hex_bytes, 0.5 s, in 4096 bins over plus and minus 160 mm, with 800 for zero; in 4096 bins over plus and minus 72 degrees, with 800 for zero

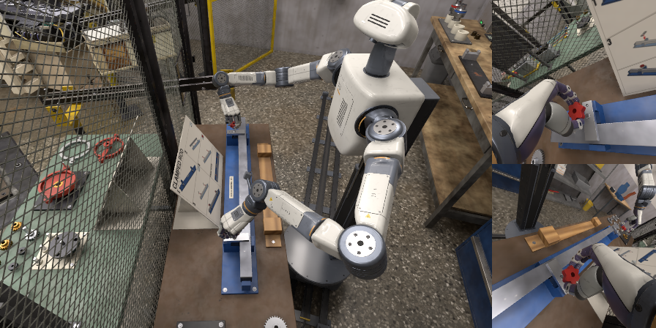R -54 854 1101, -1 100 0, 49 0 -87, 33, tips 15 22 124, 23 70 125, 6 70 125, -10 43 56, -22 42 51. L -41 854 494, -1 100 0, 93 1 37, 32, tips 15 -22 124, 23 -69 126, 6 -69 125, -10 -42 56, -22 -42 51. Base. Camera 985, 0 72 69, 100 -1 0

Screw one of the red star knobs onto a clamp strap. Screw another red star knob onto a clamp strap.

8138008578027FD7CBD0A8007CD81A80081A80D80081A80D80080080080080080081C84B8547FC802804D18800800800800800800800800800800800800800800800800800800
